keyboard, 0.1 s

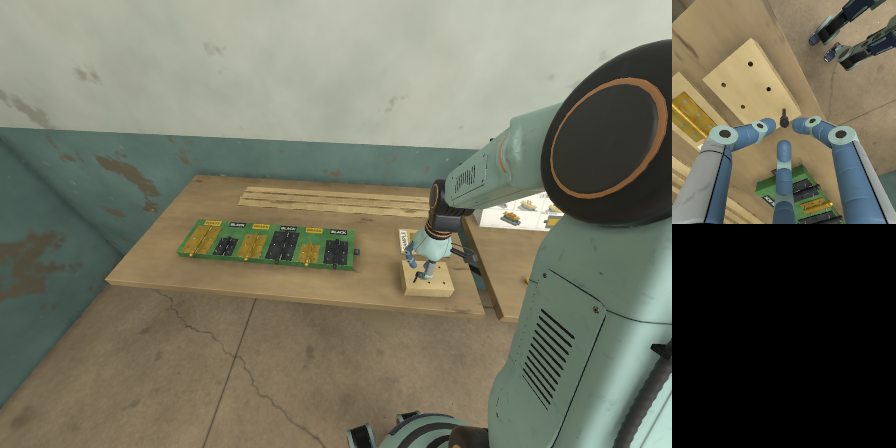R 237 565 379, 0 100 0, -91 0 -40, 23, tips 0 -19 147, 17 10 147, -17 10 147. Base. Head -12 46. Camera 1538, 0 72 70, 100 0 0

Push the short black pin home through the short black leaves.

> a1 f5 x1
